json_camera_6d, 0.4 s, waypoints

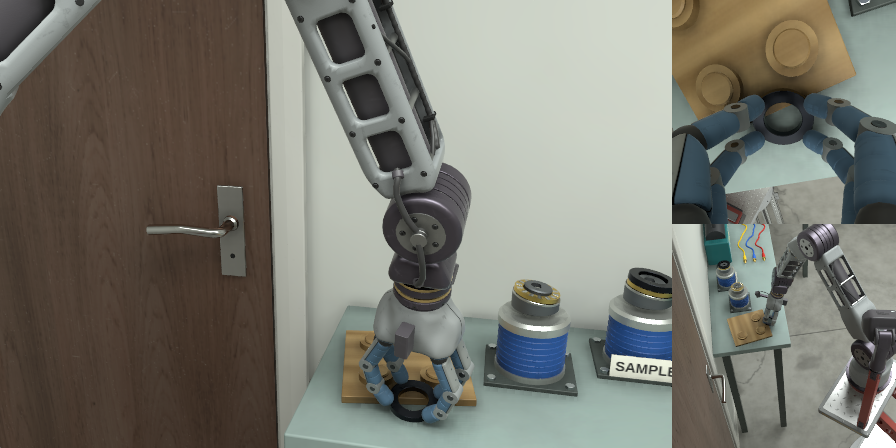R 91 194 812, 1 82 57, 88 26 -39, 32, tips 19 -23 145, 18 25 146, -18 25 146, -18 -27 147. Base. Camera 471, 0 -95 -32
{"arm": {"position": [0.091, 0.194, 0.812], "rotation": [0.466, -0.511, 0.723, 0.885, 0.257, -0.389], "gripper": 0.032, "thumb": [0.019, -0.023, 0.145], "index": [0.018, 0.025, 0.146], "middle": [-0.018, 0.025, 0.146], "ring": [-0.018, -0.027, 0.147]}, "base": [0.000, 0.000, 0.000]}

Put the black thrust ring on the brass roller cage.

{"arm": {"position": [0.093, 0.174, 0.802], "rotation": [0.469, -0.524, 0.711, 0.883, 0.249, -0.399], "gripper": 0.017, "thumb": [0.019, -0.012, 0.142], "index": [0.018, 0.005, 0.139], "middle": [-0.018, 0.005, 0.139], "ring": [-0.018, -0.005, 0.140]}, "base": [0.000, 0.000, 0.000]}
